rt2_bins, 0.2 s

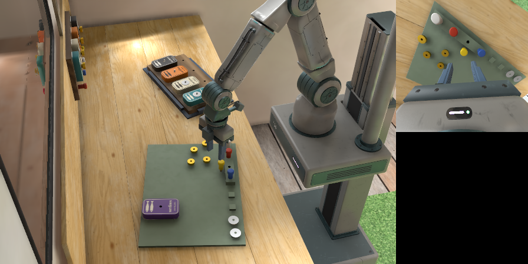R 455 107 107, 0 -1 -100, -45 89 -1, 44. Base. Camera 767 1180 1174, -17 -73 -66, -97 24 -1

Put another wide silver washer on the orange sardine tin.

0 128 166 129 128 127 132 153 128 128 128
